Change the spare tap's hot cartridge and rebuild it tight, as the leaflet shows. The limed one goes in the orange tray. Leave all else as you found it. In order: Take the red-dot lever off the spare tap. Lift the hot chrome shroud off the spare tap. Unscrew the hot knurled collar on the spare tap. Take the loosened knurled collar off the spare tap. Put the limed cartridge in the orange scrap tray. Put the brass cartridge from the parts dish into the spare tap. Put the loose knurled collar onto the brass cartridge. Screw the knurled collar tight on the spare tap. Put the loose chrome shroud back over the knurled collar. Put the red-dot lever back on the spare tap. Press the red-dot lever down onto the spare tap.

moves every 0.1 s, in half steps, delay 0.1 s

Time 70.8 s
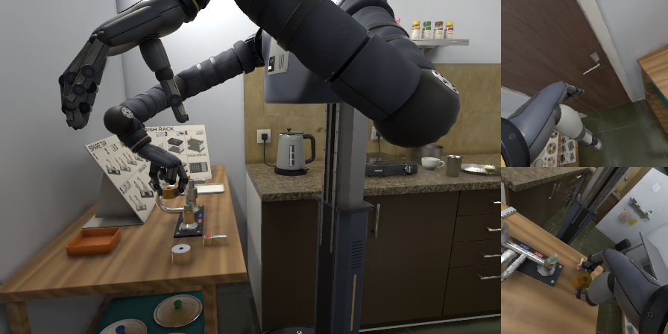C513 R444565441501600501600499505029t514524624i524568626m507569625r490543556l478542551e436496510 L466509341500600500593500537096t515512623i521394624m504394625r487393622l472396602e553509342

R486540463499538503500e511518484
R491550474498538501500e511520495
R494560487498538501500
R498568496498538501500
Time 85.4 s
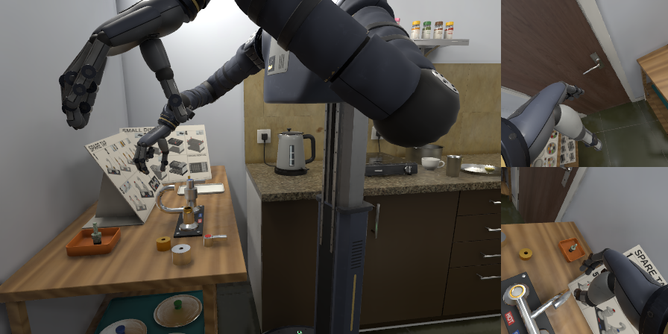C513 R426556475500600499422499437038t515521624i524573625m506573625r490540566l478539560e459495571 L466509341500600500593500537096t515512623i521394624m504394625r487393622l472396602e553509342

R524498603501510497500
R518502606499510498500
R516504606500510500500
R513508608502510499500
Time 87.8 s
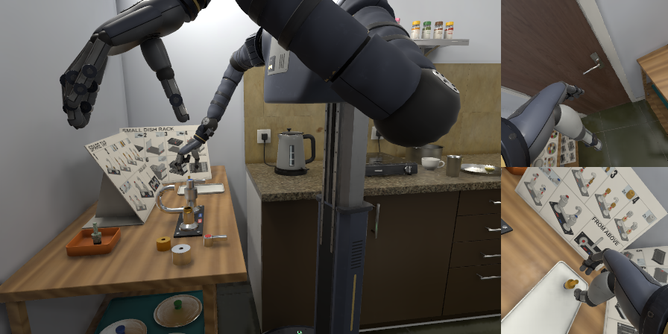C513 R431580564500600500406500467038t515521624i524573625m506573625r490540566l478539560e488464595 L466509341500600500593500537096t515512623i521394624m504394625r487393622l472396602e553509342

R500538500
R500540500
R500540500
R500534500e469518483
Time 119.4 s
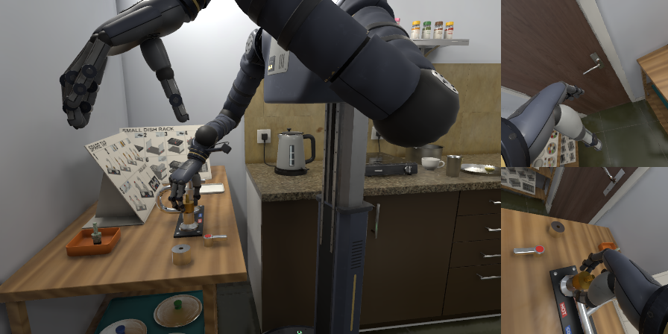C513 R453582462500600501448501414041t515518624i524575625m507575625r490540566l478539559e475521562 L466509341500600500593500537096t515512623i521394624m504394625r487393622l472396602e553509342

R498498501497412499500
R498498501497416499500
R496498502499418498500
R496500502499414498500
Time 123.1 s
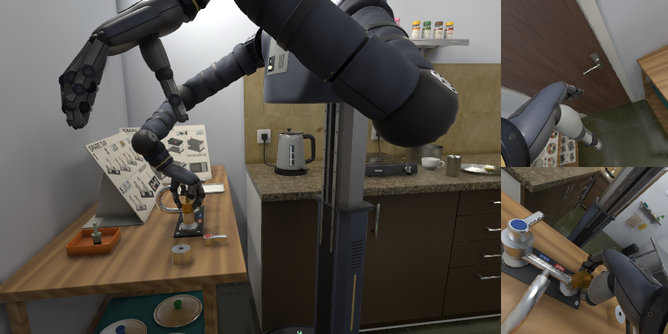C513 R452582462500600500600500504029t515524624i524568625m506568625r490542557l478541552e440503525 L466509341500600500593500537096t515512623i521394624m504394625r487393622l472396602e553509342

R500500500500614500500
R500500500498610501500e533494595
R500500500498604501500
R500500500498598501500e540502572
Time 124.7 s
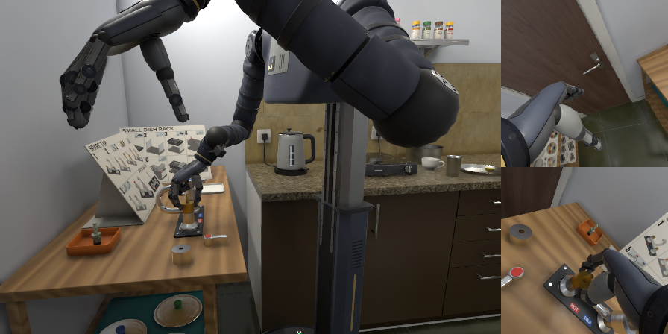C513 R452582463500600499403500474029t514524624i524568625m506568625r490542556l478542551e490534552 L466509341500600500593500537096t515512623i521394624m504394625r487393622l472396602e553509342

R499500498502616499500
R499500498502616499500
R500500500502616499500e539518360
R502500499504600498500t502516496i499493498m500493498
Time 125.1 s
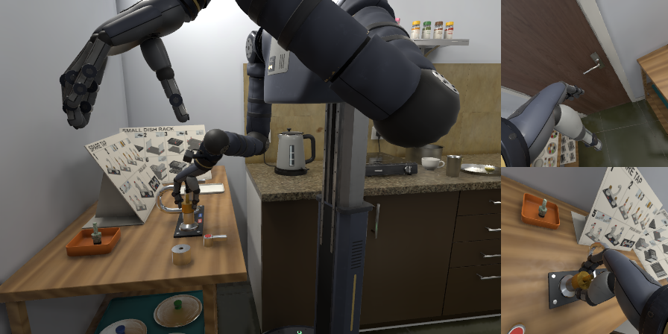C513 R452582463500600499416500555029t514523624i524567625m506568625r490542556l478542551e505545526 L466509341500600500593500537096t515512623i521394624m504394625r487393622l472396602e553509342

R501500497504558498500t500504500i500499500m500499500
Rt500499500i500501500m500501500
R502500499t501498500i500502500m500502500
R504500500499500498500t501497500i500503500m500503500
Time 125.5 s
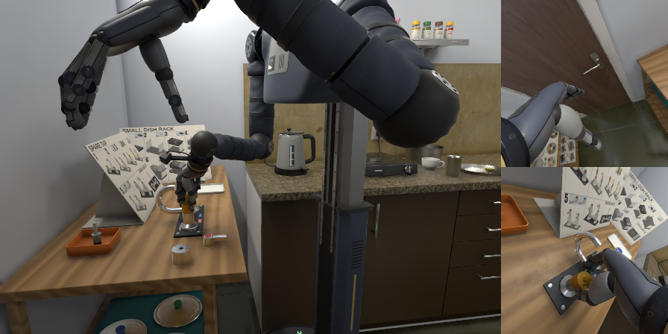C513 R452582463500600500441500581033t513522625i524569625m506570626r490542556l478542551e509545510 L466509341500600500593500537096t515512623i521394624m504394625r487393622l472396602e553509342

R502500499t501496500i500506500m500505500r500500501l500500501
Rt501497500r500500503l500498504
Rt501499500r500499503l500499503
Rr500498506l501498505
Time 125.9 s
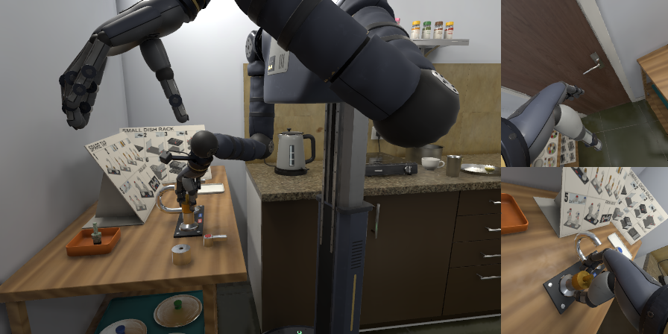C513 R452582462500600500442500581041t514518625i524575625m506575626r490542558l478541553e509545510 L466509341500600500593500537096t515512623i521394624m504394625r487393622l472396602e553509342

Rl500500503
Rr500500504l500500503
Rr500500502
Rr500500502l501500502
hold
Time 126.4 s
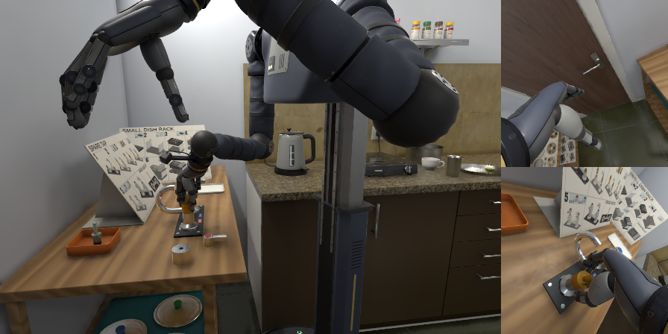C513 R452582462500600500441500581042t514518625i524575625m506575626r490541564l478540558e509545510 L466509341500600500593500537096t515512623i521394624m504394625r487393622l472396602e553509342

Rr500500501
R500500500500486500500r500500501l500499501
R500500500500446500500
R501500502500406500500e472496611
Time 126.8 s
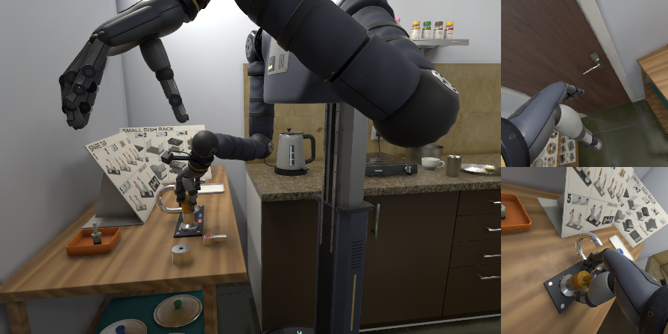C513 R452582462500600500435500576042t514518625i524575625m506575626r490540566l479539559e509545511 L466509341500600500593500537096t515512623i521394624m504394625r487393622l472396602e553509342

R502500504500388500500
R499500503500384500500e446470635
R500500500498384501500
R500498500497386499500e423438623
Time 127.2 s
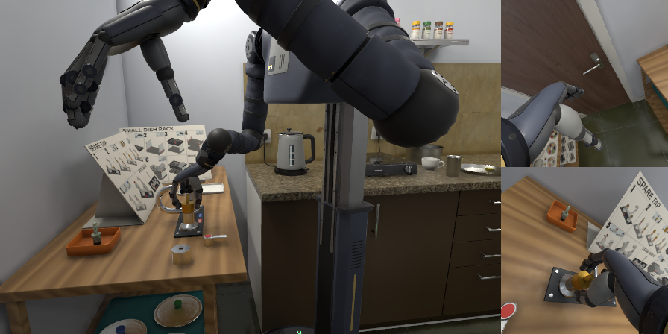C513 R452582463500600501400500506042t514518625i524575625m506575626r490540566l478539560e501543535 L466509341500600500593500537096t515512623i521394624m504394625r487393622l472396602e553509342

R502498499499386498500
R500498500499386498500
R500500500497384499500
R500500500497388499500e392404543
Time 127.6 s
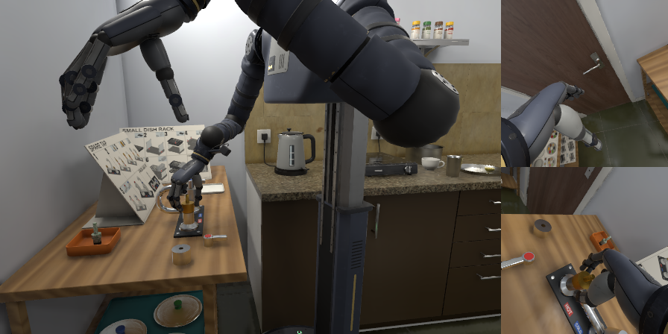C513 R452582462500600502429501430042t514518625i524575625m506575626r490540566l478539560e483529557 L466509341500600500593500537096t515512623i521394624m504394625r487393622l472396602e553509342

R498498501497398499500
R496498502498408496500
R496498502498414496500
R496496500497420499500
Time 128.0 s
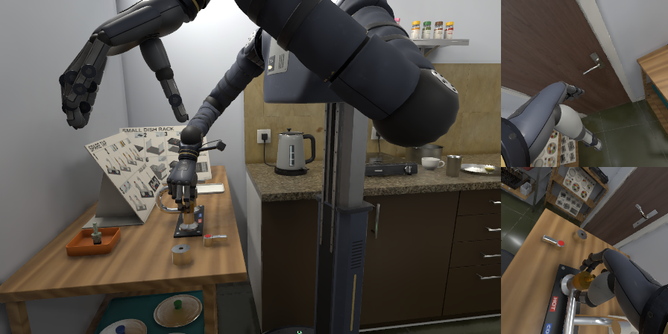C513 R453583463500600501494501400042t514518625i524575625m506575626r490540566l478539560e462511562 L466509341500600500593500537096t515512623i521394624m504394625r487393622l472396602e553509342

R496498500499422498500
R497498499499416498500
R499498498499408498500
R501498497499402498500
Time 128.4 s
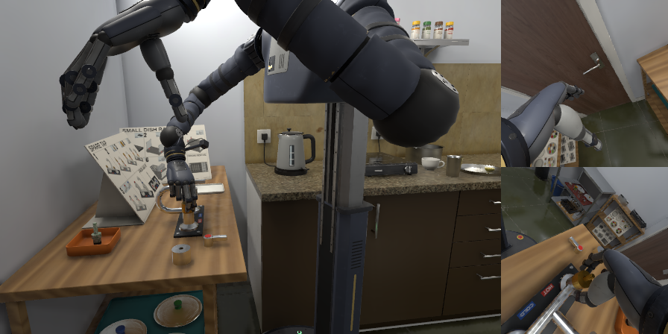C513 R452583463499600500551501414042t514518625i524575625m506575626r490540566l478539560e450502554 L466509341500600500593500537096t515512623i521394624m504394625r487393622l472396602e553509342

R501498497499394498500
R500498496499388498500e462500403
R501498497502386499500
R499498498503384501500
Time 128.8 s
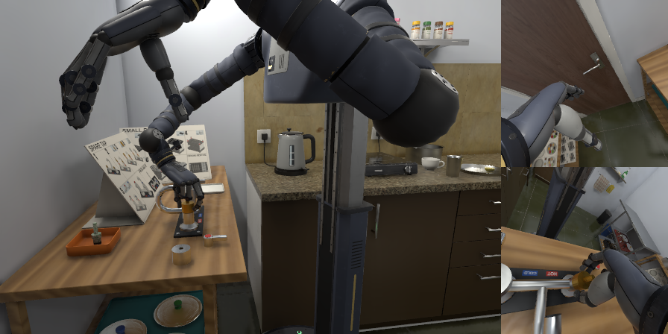C513 R452583463500600499597500475042t514518625i524575625m506575626r490540566l478539560e443503538 L466509341500600500593500537096t515512623i521394624m504394625r487393622l472396602e553509342

R499498498502384499500
R499498498502386499500e484486404
R499498498501386502500e483472411
R497498499501402502500
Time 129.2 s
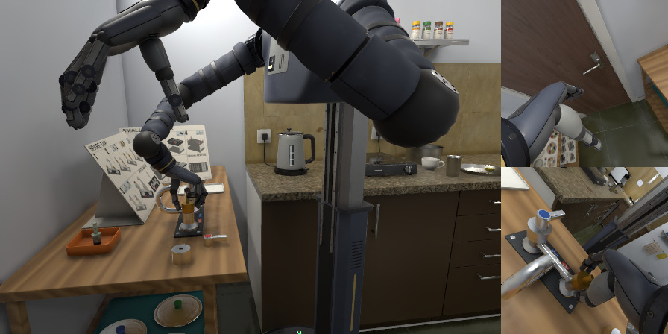C513 R452582463500600499584500555042t514518625i524575625m506575626r490540566l478539560e439502518 L466509341500600500593500537096t515512623i521394624m504394625r487393622l472396602e553509342

R498498501503444501500
hold
hold
R500500500500500500500t501506500i500495500m500494500
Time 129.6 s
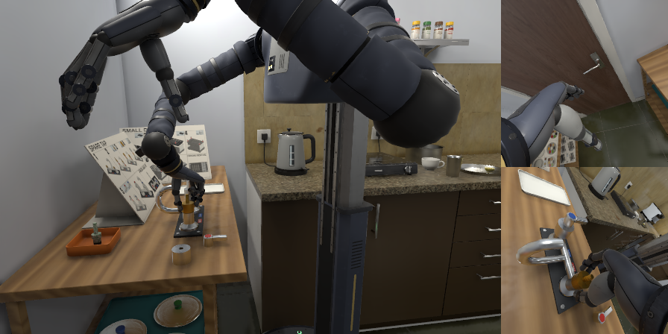C513 R452582463500600500560500580042t514518625i524575625m506575626r490540566l478539560e437499509 L466509341500600500593500537096t515512623i521394624m504394625r487393622l472396602e553509342

hold
Rt500505500i500495500m500494500
Rt500500499i500495500m500499500
Rt500501500i499499500m500498499
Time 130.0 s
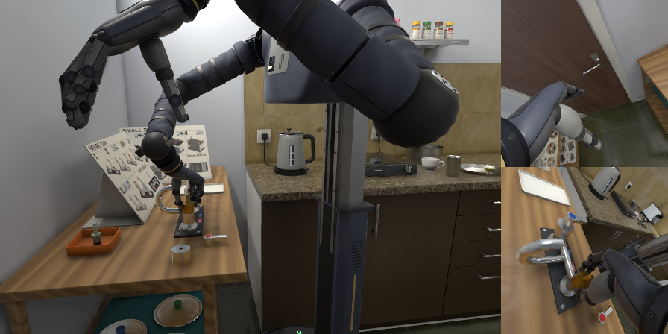C513 R452582463500600500560500580033t515522625i524570626m506570626r490540566l478539560e437499509 L466509341500600500593500537096t515512623i521394624m504394625r487393622l472396602e553509342

Rt500509498i499496499m500495498r500500499l501500499
Rt501518496i499493498m500491497r500500497l501500497
Rt502521494i499491497m500490496
Ri499491498r500500497l501500497
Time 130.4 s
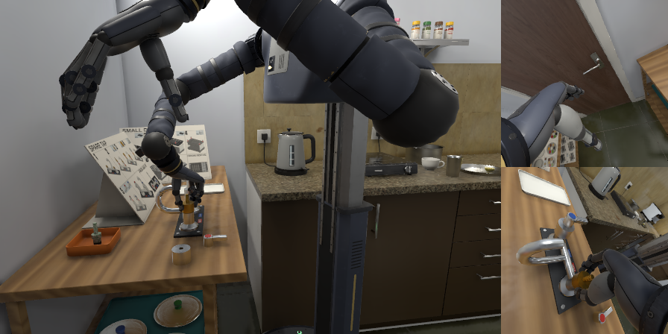C513 R452582463500600500560500580030t515524624i524569625m507569625r490540564l479539558e437499509 L466509341500600500593500537096t515512623i521394624m504394625r487393622l472396602e553509342

Rt501516496i499493498m499491497r500500497
Rr500500497l500500498
Rr500500497l500500498
Rr500500497l500500498
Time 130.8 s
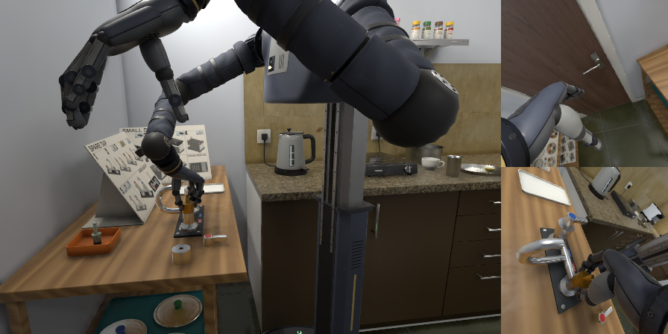C513 R452582463500600500560500580030t516524624i524569625m506569625r490540561l479539555e437499509 L466509341500600500593500537096t515512623i521394624m504394625r487393622l472396602e553509342

hold
Rr500501498l500501498
R502498499
hold
Rt500516496r499501499l500501499
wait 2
R502498499500546500500t500520495i498490498m500489497r500501499l500501499
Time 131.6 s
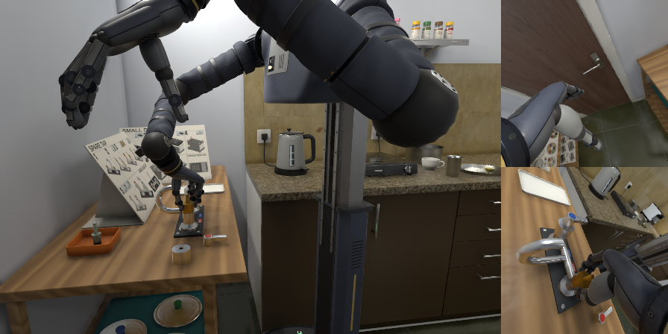C513 R452582463500600500560500580030t515524624i524569625m506569625r490542557l478541551e437499509 L466509341500600500593500537096t515512623i521394624m504394625r487393622l472396602e553509342

R502498499500594500500t501524493i498488497m500487496e502508560
R503498501500614500500t501527492i498486497m500486495r500501499
R503498501498614501500
R502498499498614501500e517508598
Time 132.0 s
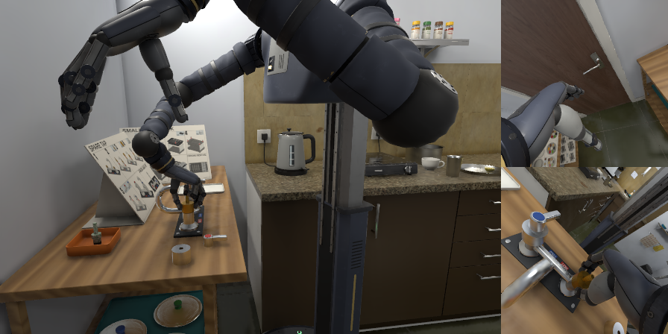C513 R452582463500600501596500528029t515524624i524568625m506569625r490543556l478542551e438501519 L466509341500600500593500537096t515512623i521394624m504394625r487393622l472396602e553509342

R502498499500614500500i498488496
R502500499500614500500
R502500499498612501500e531494596
R500498500498604501500t504528491
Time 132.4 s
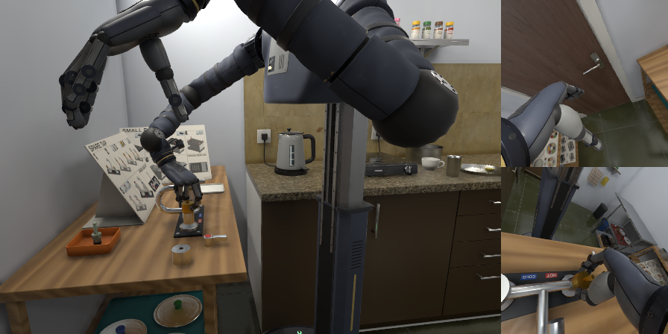C513 R452582463500600501585501448029t513524624i525567625m507569625r490543556l478542551e443502539 L466509341500600500593500537096t515512623i521394624m504394625r487393622l472396602e552509342

R500500500498596501500
R499500498498590501500e537502558
R502498499498586501500e555528555
R502498499499584498500t505527491e578556549
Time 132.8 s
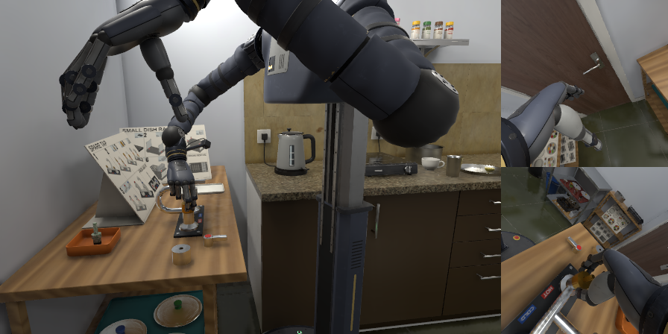C513 R452582463500600501532501405029t513524624i525567625m507569625r490543556l478542551e449501554 L466509341500600500593500537096t515512623i521394624m504394625r487393622l472396602e553509342

R502500499500584500500
R502500499500586500500
R501498497501588502500
R501500497501598502500t506527491i497488497
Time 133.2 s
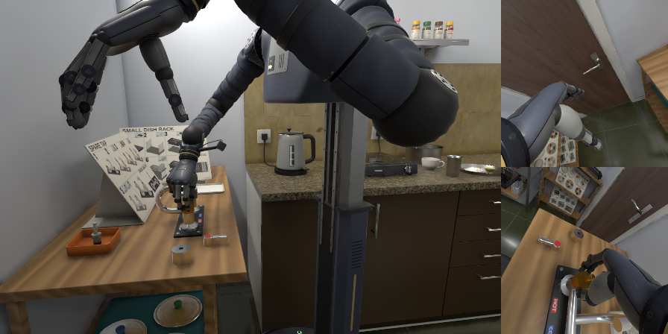C513 R452583463501600500472500404029t514524624i525568625m506569625r490543556l478542551e465512563 L466509341500600500593500537096t515512623i521394624m504394625r487393622l472396602e553509342

R499498498501610502500
R500498500500616500500
R500498500500618500500
R501500497503616501500
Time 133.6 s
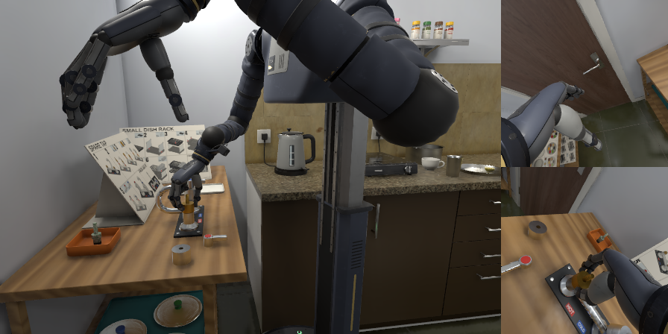C513 R452582463501600499412500452029t516524624i524569625m506569625r490543556l478542551e486530557 L466509341500600500593500537096t515512623i521394624m504394625r487393622l472396602e553509342

R501500497504616500500e582566374
R500498500502616499500
R500498500502616499500
R502498499504616498500e538516359
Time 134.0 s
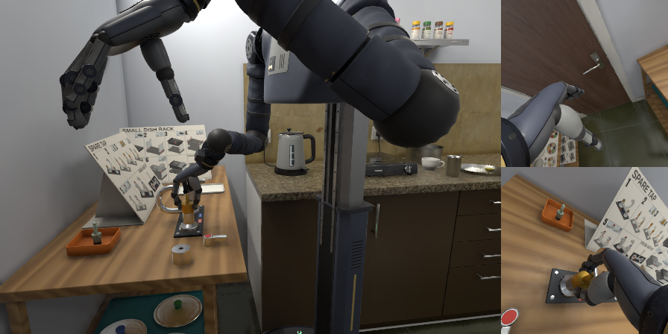C513 R452583463500600498406500534029t516524624i524568625m506568625r490543556l478542551e505544533 L466509341500600500593500537096t515512623i521394624m504394625r487393622l472396602e553509342

R502498499504604498500e510504380
R502498499504564498500
R504498500502524499500
R505498502t513526492m498485495
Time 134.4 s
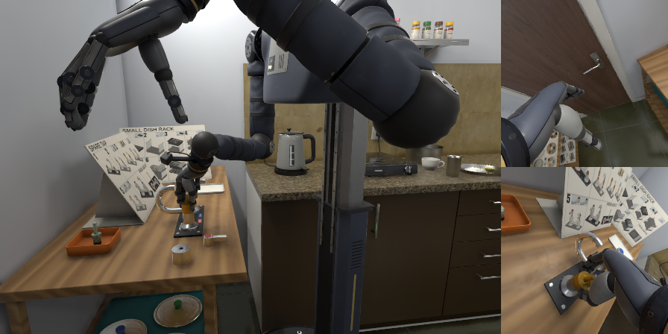C513 R452583462500600500441500581028t509525623i524567625m507570626r490543556l478542551e510545510 L466510340500600500593500537096t515512623i521394624m504394625r487393622l472396602e553509342

hold
Rt510519495i498492497m499489496
Rt502506499i499498499m501497499
Rt499499500i500501500m501501500
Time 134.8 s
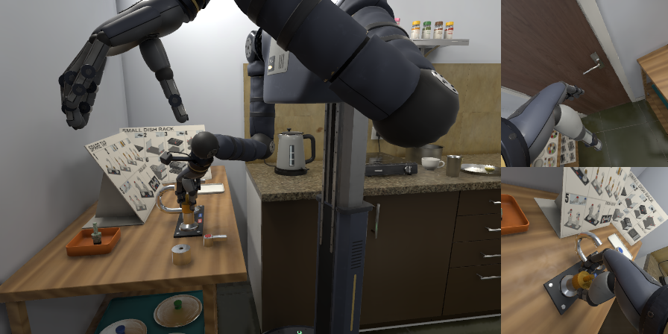C513 R452583462499600500441499581029t510525624i524567625m506569626r490543556l478542551e510545510 L466509341500600500593500537096t515512623i521394624m504394625r487393622l472396602e553509342

Rt499498500i500502500m501503500
Rt500497500i500503500m500503500
Rt500496500i500504500m500504500
Rt503492500i499509500m500507500r500497503l500499501
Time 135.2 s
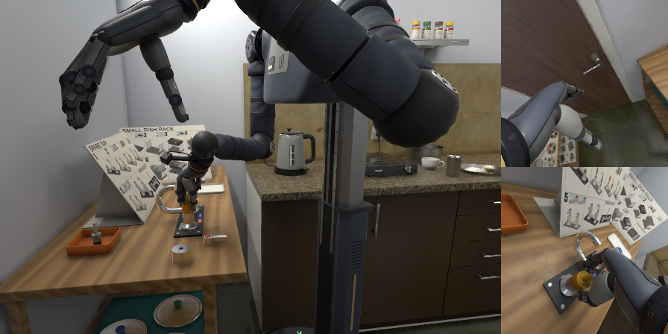C513 R452582463500600500441500581035t509522624i525571625m507573626r490543556l478542551e510545510 L466509341500600500593500537096t515512623i521394624m504394625r487393622l472396602e553509342

Rt504493500m499506499r500498506l501498505
Rt505496500i499504500m499503499r500499504l501497505
Rr500500506l501499505
Rl500500504
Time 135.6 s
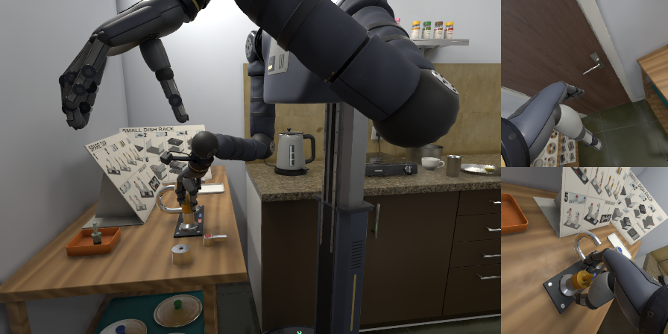C513 R452582462500600500441500581049t513515624i524579625m506579625r490540561l479539555e510545510 L466509341500600500593500537096t515512623i521394624m504394625r487393622l472396602e553509342

Rr500500504
Rl500500502
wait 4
R498500501
hold
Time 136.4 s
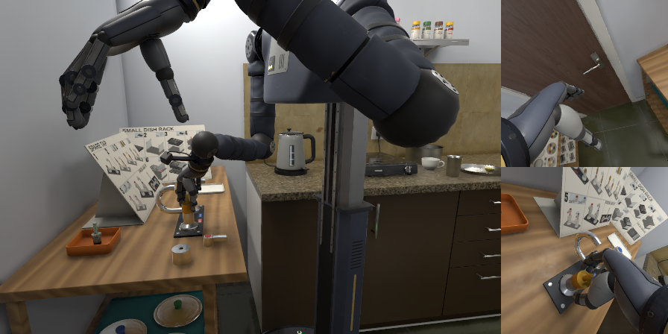C513 R452582462500600500441500581049t514515624i524579625m506579625r490540566l478539559e510545510 L466509341500600500593500537096t515512623i521394624m504394625r487393622l472396602e553509342

hold
R499498503t501499500i500501500m500501500
R499488503500496500500t501494500i500506500m500506500
R500474500500490500500
R500454500500484500500e505500502
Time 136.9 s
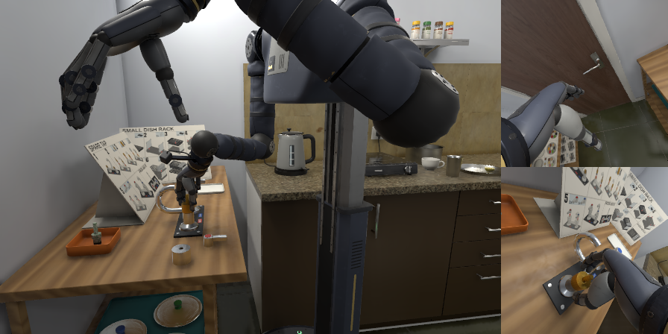C513 R452581463500600500441500580053t515513624i524581625m506581625r490540566l478539559e509545510 L466509341500600500593500537096t515512623i521394624m504394625r487393622l472396602e553509342

R500438500500478500500e516500497
R502440499500470500500e510500507
R501450497500466500500
R500464491500466500500
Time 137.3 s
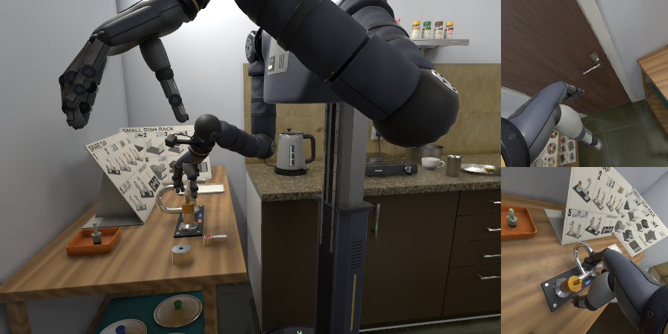C513 R452570462500600500428500570061t515509624i524584625m506585625r490540566l478539559e511545511 L466509341500600500593500537096t515512623i521394624m504394625r487393622l472396602e553509342

R500474476500466500500
R504490450500466500500
R508504424500466500500
R511512410500464500500
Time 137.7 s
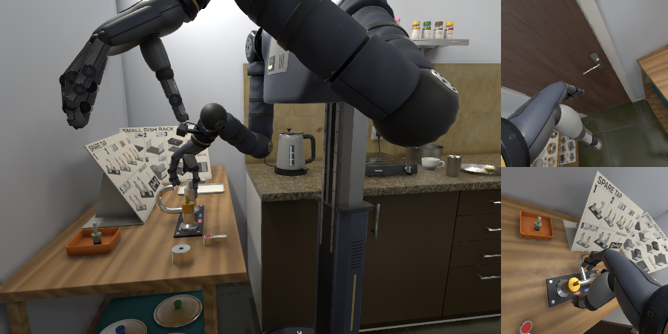C513 R452565457500600500413500550061t515509624i524584625m506585625r490540566l478539559e508545512 L466509341500600500593500537096t515512623i521394624m504394625r487393622l472396602e553509342

R511512406500464500500e468496466
R511512406500464500500e448492471
R509512406497462499500e431486473
R508514409497462499500e430482474
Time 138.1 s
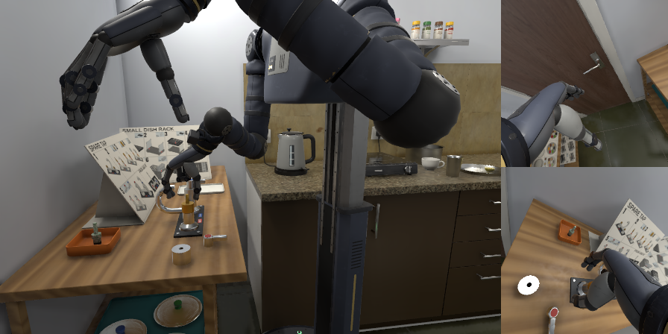C513 R455567437500600501403499525061t515509624i524584625m506585625r490540566l478539559e501544505 L466509341500600500593500537096t515512623i521394624m504394625r487393622l472396602e553509342

R508518418499464498500e428478475
R507526436499466498500e438480488
R506532458497466499500e459488505
R504540479497464499500
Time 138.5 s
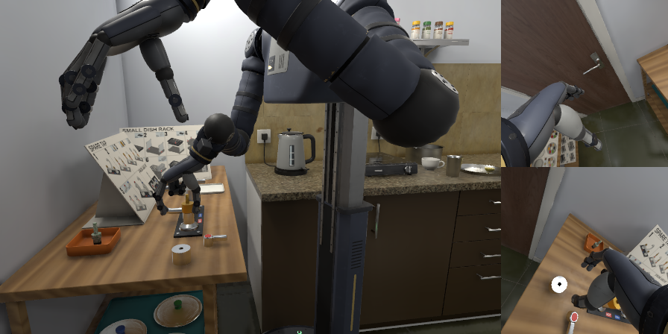C513 R457571420500600501400500498061t515509624i524584625m506585625r490540566l478539559e487540499 L466509341500600500593500537096t515512623i521394624m504394625r487393622l472396602e553509342

R500544491497464499500
R499550498498464501500
R500552500500464500500
R500546500500468500500
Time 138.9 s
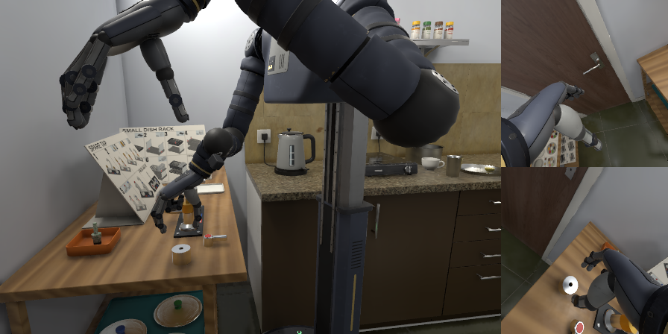C513 R457580417500600500404500472061t515509624i524584625m506585625r490540566l478539559e483540505 L466509341500600500593500537096t515512623i521394624m504394625r487393622l472396602e553509342

R500534500497476499500
R500518500
hold
R500500500500500500500
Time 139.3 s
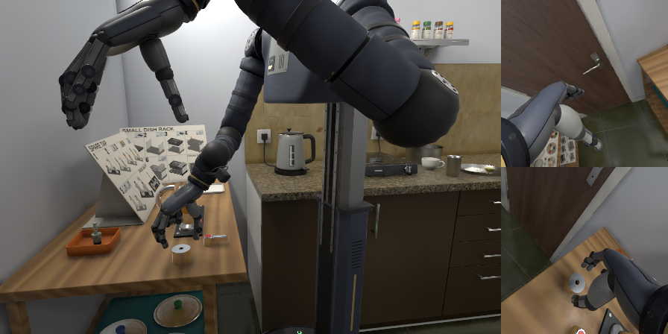C513 R457588417500600500410500456061t515509624i524584625m506585625r490540566l478539559e481539509 L466509341500600500593500537096t515512623i521394624m504394625r487393622l472396602e553509342

hold
hold
R500506500
R500516500
R501528502
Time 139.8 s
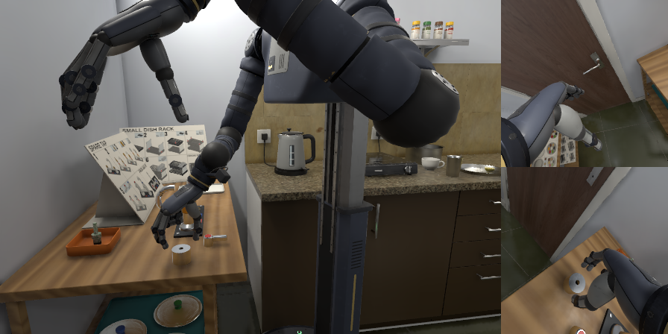C513 R457589417500600500410500456061t515509624i524584625m506585625r490540566l478539559e481539509 L466509341500600500593500537096t515512623i521394624m504394625r487393622l472396602e553509342

R501534502e500500500
R500532500
R500524500
hold
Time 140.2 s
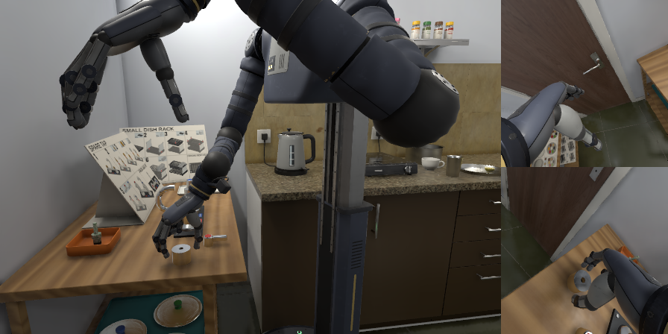C513 R457595417500600500410500456061t515509624i524584625m506585625r490540566l478539559e481540509 L466509341500600500593500537096t515512623i521394624m504394625r487393622l472396602e553509342

hold
hold
Rt500507500i500495500m500495500
hold
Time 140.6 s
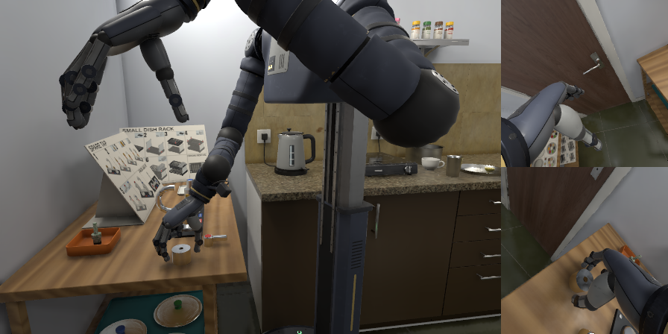C513 R457596417500600500410500456060t515509624i524584625m506585625r490540566l478539559e482540509 L466509341500600500593500537096t515512623i521394624m504394625r487393622l472396602e553509342

Ri500495500m500495500
Rt500504500i500495500m500495500
Rt500503500i500495500
Rt500503500i500495500m500495500
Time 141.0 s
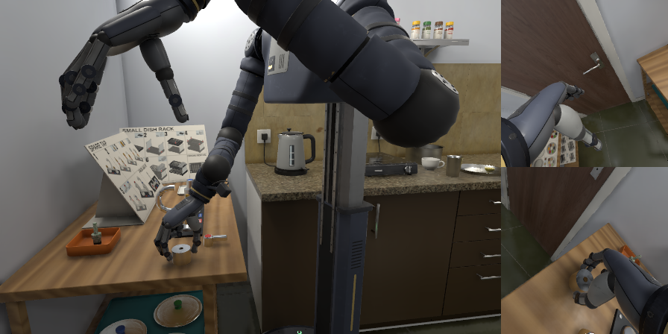C513 R457596417500600500410500456046t515516624i524577625m506577625r490540566l478539559e482540509 L466509341500600500593500537096t515512623i521394624m504394625r487393622l472396602e553509342

Rt500503500i500495500m500496500
Rt500503500i500495500m500496500
Rt500501500i500499500m500499500
Rt500507499i500499499m500498499r500500499l500500499
Rt501512499i499496499m500496499r500500497l501500497
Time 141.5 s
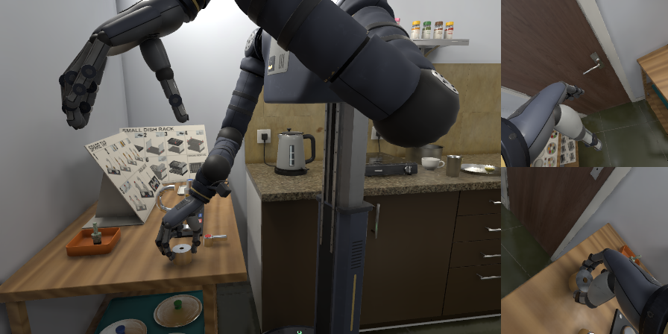C513 R457596417500600500410500456042t515517624i524573625m506574625r490540566l478539559e482540509 L466509341500600500593500537096t515512623i521394624m504394625r487393622l472396602e553509342

Rt501513498i499495499m500495499
Rt501513498i499493499m500493498r500500497l501501497
Rr500500497
Rl500500498
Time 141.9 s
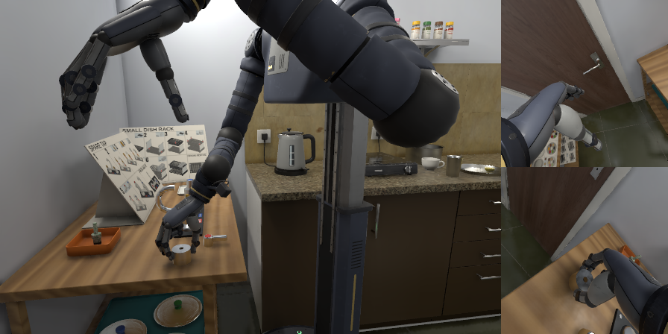C513 R457596417500600500410500456039t515519624i523573625m506574625r490540562l479540556e482540509 L466509341500600500593500537096t515512623i521394624m504394625r487393622l472396602e553509342

Rr500500497l500500498
hold
R500494500500498500500r500501497l500501498
R500482500500496500500
R498458501500492500500
